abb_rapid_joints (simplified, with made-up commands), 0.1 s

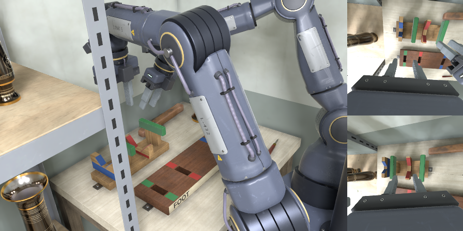R joints -23 33 2 83 -15 47 25, 567 -9 206, 35 29 -89, 13 -96 -27, 42. L joints -34 32 -24 66 -7 89 13, 516 132 277, 0 0 -100, 0 -100 0, 42. Torso joints 473. Camera -107 615 653, 59 -65 -48, -76 -65 -6
T_ROB_R: MoveAbsJ [-22.6,33.3,1.8,82.6,-14.8,46.6,24.5], v10, fine, tool0;
T_ROB_R: g_MoveTo 41.9;
T_ROB_L: MoveAbsJ [-34.0,32.2,-23.9,65.7,-6.9,88.7,13.3], v10, fine, tool0;
T_ROB_L: g_MoveTo 41.8;
Set_torso [472.6];

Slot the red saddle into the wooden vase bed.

T_ROB_R: MoveAbsJ [-25.9,42.8,-0.9,71.7,-16.7,57.1,28.2], v500, fine, tool0;
